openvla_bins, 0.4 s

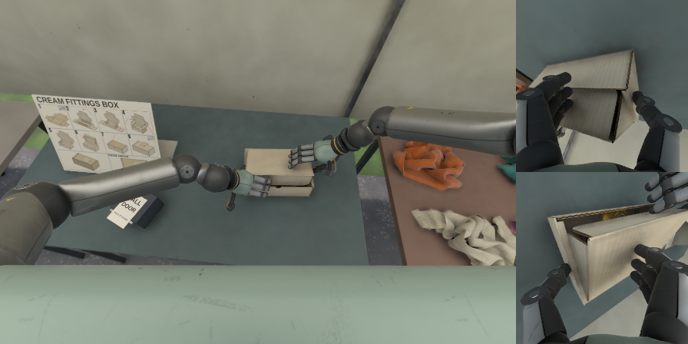R 164 -24 821, -56 36 75, -83 -31 -47, 92, tips 0 -57 144, 23 55 146, 0 52 147, -23 53 147. L -16 38 810, 42 10 90, -86 -29 43, 91, tips 0 56 145, 23 -53 147, 0 -53 146, -23 -54 146. Base. Head 0 60. Camera 1613, 0 -50 -87

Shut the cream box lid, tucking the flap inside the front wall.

131 130 128 129 141 119 185 128 128 129 128 128 129 128 130 128 128 130 128 124 128 125 128 128 128 181 128 129 128 128 125 128 128 126 128 128 126 128 128 128 128 128 128
